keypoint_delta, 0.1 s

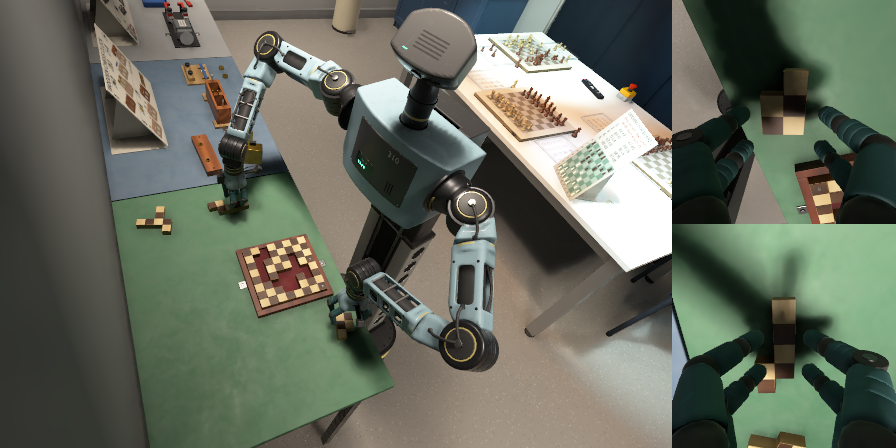R -153 1045 929, 0 100 0, 47 0 -89, 35, tips 19 -26 131, 19 25 131, -19 25 131, -19 -25 131. L 225 1044 537, 1 100 0, -99 1 -14, 61, tips 19 39 131, 19 -38 131, -19 -38 131, -19 38 131. Base. Camera 1101, 14 76 63, 98 -18 0

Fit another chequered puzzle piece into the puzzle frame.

R500504500499500503503500495t500500500i500501501m500500500r500500501 L500500500496500498505500500t500500500i500501500m500500500r500500500 B500500500
